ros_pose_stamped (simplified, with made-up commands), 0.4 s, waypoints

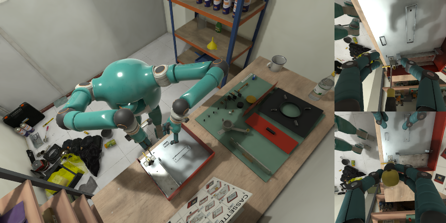R 468 76 237, -2 7 -100, 87 49 1, 23, tips 0 -22 145, 12 17 146, -12 20 146. L 428 192 142, 11 -35 -93, 96 27 1, 46, tips 0 32 145, 12 -31 147, -12 -31 146. Base. Camera 820 223 972, -56 -1 -83, 17 98 -13
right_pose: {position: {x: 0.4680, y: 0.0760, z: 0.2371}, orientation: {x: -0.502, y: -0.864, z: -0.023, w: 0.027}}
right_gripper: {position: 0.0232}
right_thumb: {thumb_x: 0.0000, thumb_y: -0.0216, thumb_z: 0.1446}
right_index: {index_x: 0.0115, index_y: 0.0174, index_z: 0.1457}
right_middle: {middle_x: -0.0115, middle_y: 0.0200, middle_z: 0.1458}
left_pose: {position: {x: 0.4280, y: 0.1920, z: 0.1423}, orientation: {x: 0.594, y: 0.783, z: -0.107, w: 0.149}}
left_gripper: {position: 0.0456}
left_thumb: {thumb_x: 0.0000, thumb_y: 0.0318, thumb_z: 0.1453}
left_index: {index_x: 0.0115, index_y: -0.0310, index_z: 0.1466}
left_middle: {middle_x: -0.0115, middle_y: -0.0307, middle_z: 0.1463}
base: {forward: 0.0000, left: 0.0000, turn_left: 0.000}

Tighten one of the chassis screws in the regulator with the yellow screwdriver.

right_pose: {position: {x: 0.4675, y: 0.0764, z: 0.2091}, orientation: {x: -0.502, y: -0.864, z: -0.023, w: 0.027}}
right_gripper: {position: 0.0079}
right_thumb: {thumb_x: 0.0000, thumb_y: 0.0048, thumb_z: 0.1332}
right_index: {index_x: 0.0115, index_y: -0.0047, index_z: 0.1365}
right_middle: {middle_x: -0.0115, middle_y: -0.0011, middle_z: 0.1376}
left_pose: {position: {x: 0.4279, y: 0.1922, z: 0.1424}, orientation: {x: 0.594, y: 0.783, z: -0.107, w: 0.149}}
left_gripper: {position: 0.0454}
left_thumb: {thumb_x: 0.0000, thumb_y: 0.0316, thumb_z: 0.1452}
left_index: {index_x: 0.0115, index_y: -0.0311, index_z: 0.1466}
left_middle: {middle_x: -0.0115, middle_y: -0.0304, middle_z: 0.1462}
base: {forward: 0.0001, left: 0.0001, turn_left: 0.000}
